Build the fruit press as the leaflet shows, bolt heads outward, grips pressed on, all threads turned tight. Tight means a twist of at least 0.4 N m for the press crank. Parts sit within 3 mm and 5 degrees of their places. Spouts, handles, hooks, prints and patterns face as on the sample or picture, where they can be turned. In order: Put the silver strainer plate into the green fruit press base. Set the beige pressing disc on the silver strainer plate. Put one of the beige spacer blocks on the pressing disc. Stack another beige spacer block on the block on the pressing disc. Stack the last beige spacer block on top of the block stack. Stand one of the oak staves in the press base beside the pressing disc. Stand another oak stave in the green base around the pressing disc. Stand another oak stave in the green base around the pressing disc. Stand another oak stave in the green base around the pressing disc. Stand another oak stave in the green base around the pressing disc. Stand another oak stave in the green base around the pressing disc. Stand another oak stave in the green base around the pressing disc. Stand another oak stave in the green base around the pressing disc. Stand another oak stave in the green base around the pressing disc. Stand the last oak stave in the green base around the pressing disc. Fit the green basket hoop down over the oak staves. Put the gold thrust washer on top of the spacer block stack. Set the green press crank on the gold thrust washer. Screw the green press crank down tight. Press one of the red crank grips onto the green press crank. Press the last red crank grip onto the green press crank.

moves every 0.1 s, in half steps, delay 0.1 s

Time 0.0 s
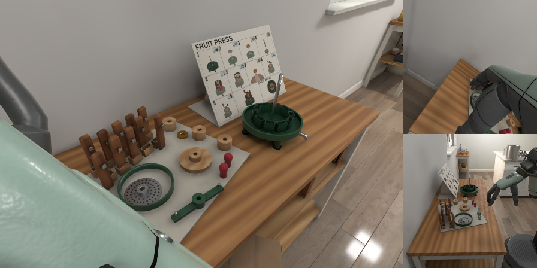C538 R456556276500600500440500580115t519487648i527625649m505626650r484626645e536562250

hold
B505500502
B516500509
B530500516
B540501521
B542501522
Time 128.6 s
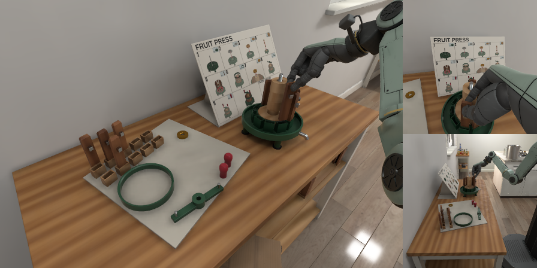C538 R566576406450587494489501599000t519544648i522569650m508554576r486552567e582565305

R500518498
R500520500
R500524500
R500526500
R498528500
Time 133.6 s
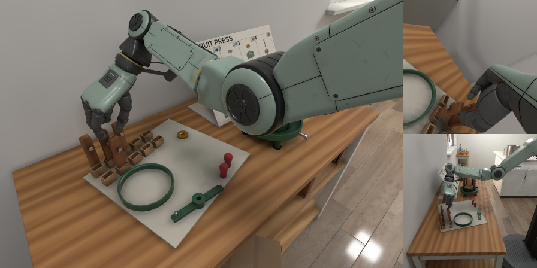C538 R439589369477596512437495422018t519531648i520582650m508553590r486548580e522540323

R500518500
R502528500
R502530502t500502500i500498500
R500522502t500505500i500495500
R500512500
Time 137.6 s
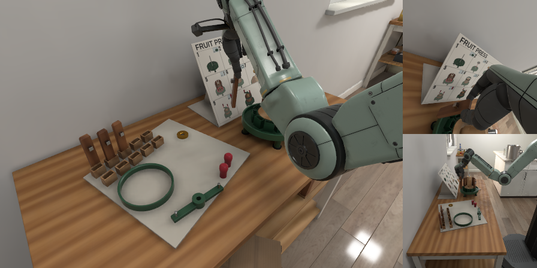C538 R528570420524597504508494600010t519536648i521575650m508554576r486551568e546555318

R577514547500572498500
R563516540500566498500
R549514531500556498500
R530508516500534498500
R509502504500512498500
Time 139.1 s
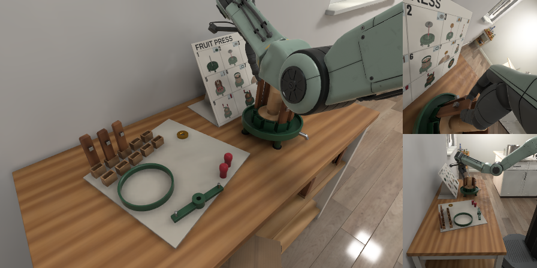C538 R549578431522597485570495572010t520536648i521575650m508554576r486552568e546540335

R500528500
R500526500
R500520500
R500514500
hold
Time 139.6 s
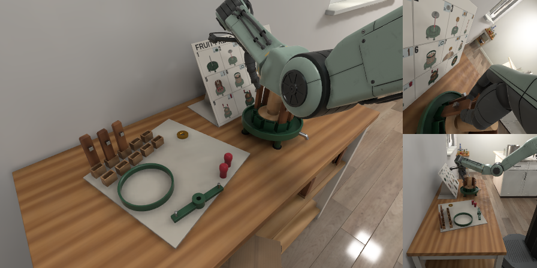C538 R549585431522596485570495572010t520536648i521575650m508554576r486552568e546541334

hold
hold
Rt501510498i501491498
R500498500t500499500i500499500
Ri500501500
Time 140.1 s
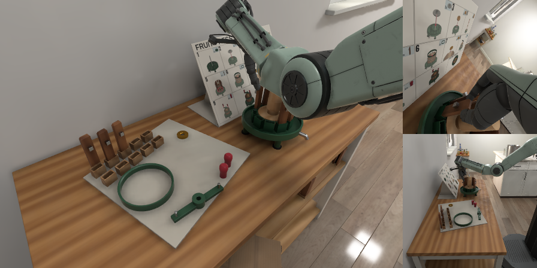C538 R549586431522597485570495572010t520535649i521576650m508554576r486552568e546542334

hold
Rt500500499i500501500
Rt500499500i500501500
Rt500497500i499503500
Ri499504499
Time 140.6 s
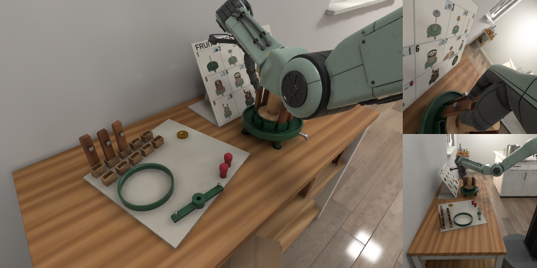C538 R549586431522597485570495572014t519533648i521577650m508554576r486552568e546542334

hold
R500496500t501500500i499504500
R500490500i499504501
R502482500t500501500
R502470500
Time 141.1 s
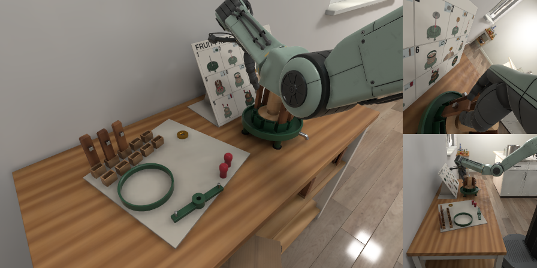C538 R549585431522597485570495572017t520531649i520580649m508554576r486552568e546541334

R493464497500498502500
R467466489503492505500i500499500m500499505r500498504
R442474477506482507500m500499507r500497507
R420480468508474511500m500500507r500497508
R408488462509470514500m500500503r500499507
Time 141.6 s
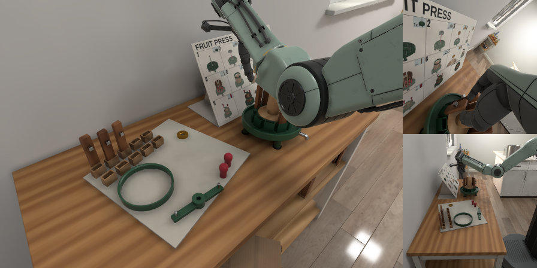C538 R540576428518598491563496578016t520532649i520581650m508552581r486549573e544544331

R404494461510464518500m500498505r500500505
R402500461509458523500t500502500i500498500m499500507r500500504
R402504461507456525500t500501500i500499500
R404506461506454527500t500507499i501493499m500501502r500500499
R402508463504452530500t500501500i500498500m500500501r500500501
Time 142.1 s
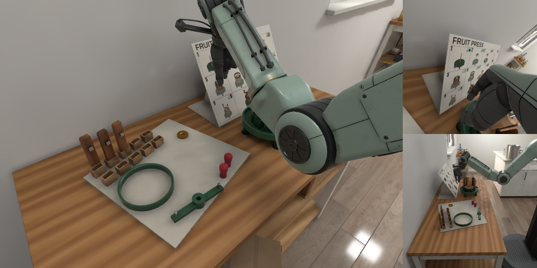C538 R512575418500600503530497595014t520533649i520580650m508552589r487549580e543554318

R402510463502450530500t500503499i500496499r500499500
R405512465498448531500t500498501i500502501r500500501
R405514467497448533500t500501500i500498500
R404514469492450532500t500508498i501491498m500500497r500501497
R404516469490450531500t499500500i500499500m500501500r500500501
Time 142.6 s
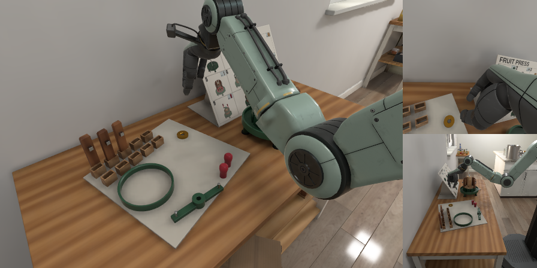C538 R484578408472596496483499599010t520535649i521577650m508552589r486549580e546559311

R404518469488450529500t500498501r500500501
R404520469485454528500i499506501
R404520469485458524500m500500501
R408522468486460519500
R414524469487466517500
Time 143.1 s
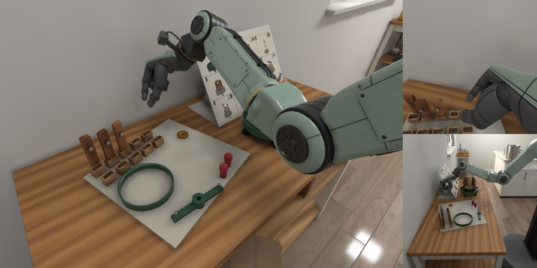C538 R457583398459586469442501581011t519535649i521577650m508553589r486549580e542554318

R422524471487472515500
R431526472488476511500
R439526474489480508500
R461520480493488506500
R486508493
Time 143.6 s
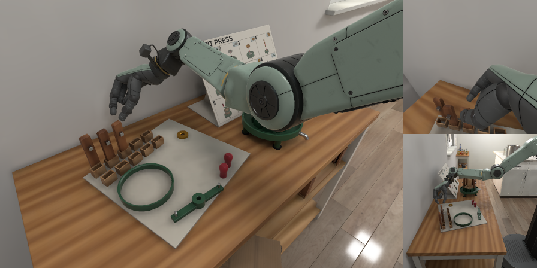C538 R437589389460577450423502564011t519535649i521577650m508553590r486549580e531541327

hold
hold
hold
hold
R498502500
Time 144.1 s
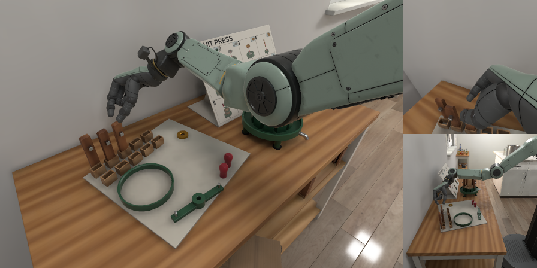C538 R437590388460577450423502564011t519535649i521577650m508553590r486549580e530540328

R498502500
hold
hold
R500508500
R502518500t500504499i500499500
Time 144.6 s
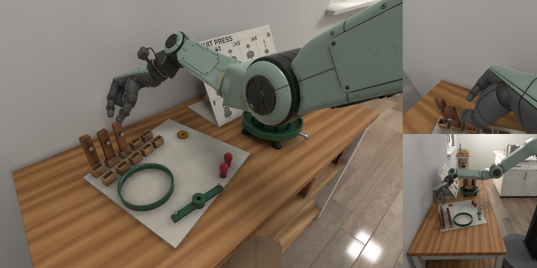C538 R436590388460577450423502564011t519535649i521577650m508553590r486549580e530540328

R502526498t500507499i500496500
R500528500
R500524500t500504500i500496500
R500512500t500503500i501496500
R500506500i501496500
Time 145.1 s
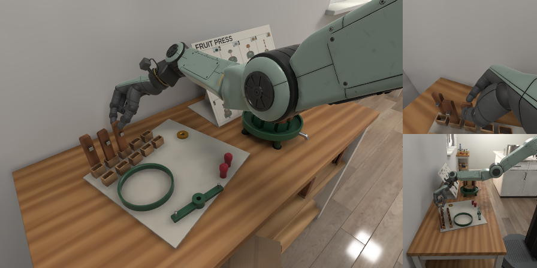C538 R436597388460576449423502564003t520541648i521573650m508553589r486549580e530539329

Rt500503500i501496500
Rt500501500i500496500
Rt500505498i500495498m500500499r500500499
Rt501512496i502489496m500500496r500500496
Rt502519493i503484493
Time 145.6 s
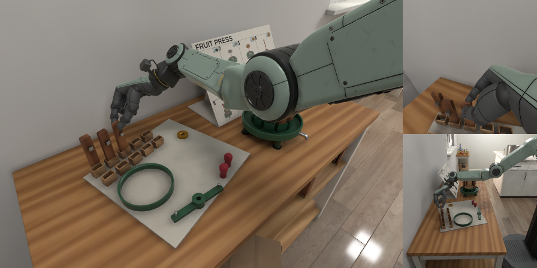C538 R436597388460577450423502564000t520543648i522569650m508553589r486549580e529538329

Rt502517494m500500496r500500496
Rt502517494i502484494m500500496r500500497
Rm500500496r500500497
Rm500500496r500500497
R500498500m500500496r500501497
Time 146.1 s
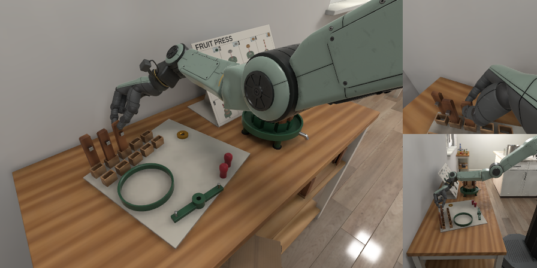C538 R436597388460577450423502564000t519544648i522569649m508553582r487549574e529538329

R502496500
Rm500500497r500501497
Rm500500497r500501497
hold
Rm500501498r500501498
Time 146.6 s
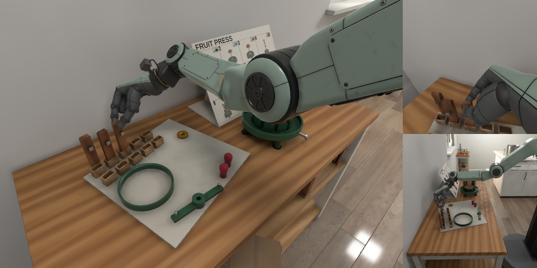C538 R437597388460577450423502564000t519544648i522569649m508553577r486550569e530539329

hold
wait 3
R500486498
R500470498
R500450500
R502438502
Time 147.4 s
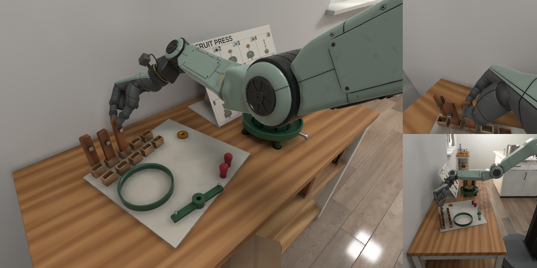C538 R437592388460577450423502564000t519544648i522569649m508554576r486551568e530540328

R515442503500508500500
R532452506500518500500
R542458507498526500500
R551464510498532500500
R557472510498536500500
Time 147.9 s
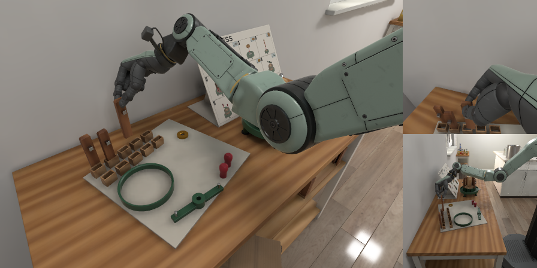C538 R444578390453577457435502576000t519544648i522569649m508554576r486551568e535548322

R566476515500542500500
R577478519500550500500
R588480518498556500500
R598484520500564500500
R603488523500570500500
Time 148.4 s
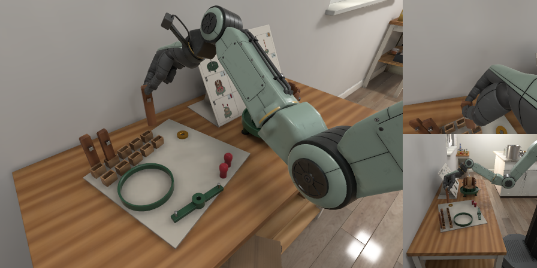C538 R464571396438576483476502597000t519544648i522569649m508554576r486551568e547561308

R605492523500572500500
R603496523500574500500
R601498526500574498500
R599500526500572498500
R598504527500574498500
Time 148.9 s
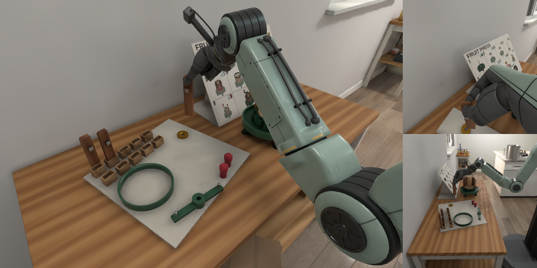C538 R493569404440576526543503590000t519544648i522569649m508554576r486551568e553568294

R598506527500574498500
R596506529499574496500
R594508529499574496500
R592510532500574498500
R590512532500570498500
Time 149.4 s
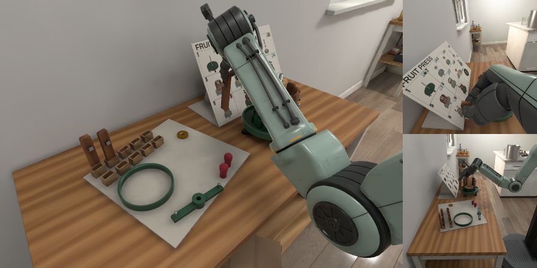C538 R521570412471576558591503541000t519544648i522569649m508554576r486551568e551567296

R584512529498566498500
R577514527498560498500
R562514524498548498500
R544514517498536498500
R524508509
